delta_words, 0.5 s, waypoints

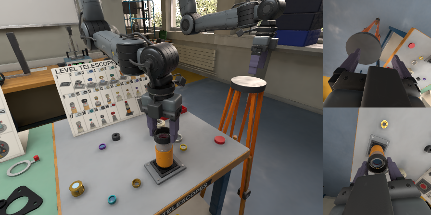R -7 290 373, 0 100 0, -88 0 47, 56. L 383 194 663, 0 100 0, -68 0 -74, 94. Base. Camera 1272, -2 48 88, 100 4 0

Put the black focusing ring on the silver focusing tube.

R down 24 tipaway 0 close 4 L up 1 B500500500
